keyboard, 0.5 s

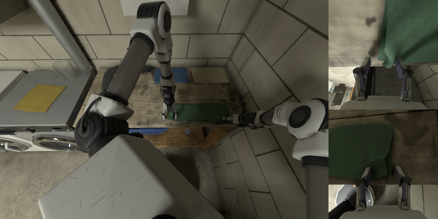R 435 670 360, -6 86 50, 100 6 2, 60. L 37 670 368, 6 94 -34, 100 -6 2, 64. Camera 1550, 0 84 54, 100 0 0

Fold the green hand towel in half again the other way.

R> a1 r14 l3 x18 L> d1 r15 j3 x22
